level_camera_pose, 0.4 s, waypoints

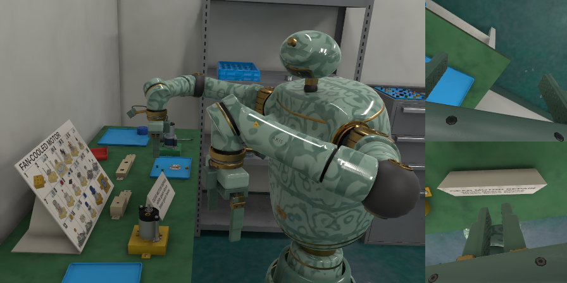R -168 478 1209, 0 100 0, -7 0 100, 14. L 40 402 675, 0 100 0, 34 0 -94, 110. Base. Camera 672, 2 33 94, 100 -5 0
R458619552500600500493500600014 L510601419500600500534500406110 B500500500

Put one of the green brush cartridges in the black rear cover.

R456620591500600501489499599017
